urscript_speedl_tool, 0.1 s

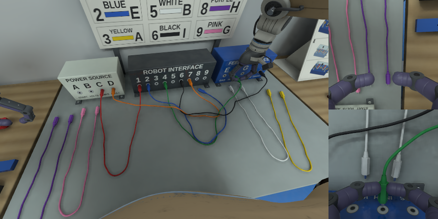R 333 374 440, 0 100 0, -98 0 -18, 6, tips 0 -11 130, 0 11 131. L -389 289 170, 0 100 0, -98 0 -17, 23, tips 0 20 131, 0 -19 131. Base. Camera 415, 0 80 60, 100 0 0

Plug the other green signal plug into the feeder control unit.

speedl(in_tool([-0.032, 0.002, 0.000, 0.00, 0.00, 0.00]), a=5) # right
rq_move(255) # right
set_thumb([0.000, 0.000, 0.000]) # right
set_index([0.000, 0.000, 0.000]) # right
speedl(in_tool([0.000, 0.000, 0.000, 0.00, 0.00, 0.00]), a=5) # left
rq_move(209) # left
set_thumb([0.000, 0.000, 0.000]) # left
set_index([0.000, 0.000, 0.000]) # left
set_base([0.000, 0.000, 0.00])
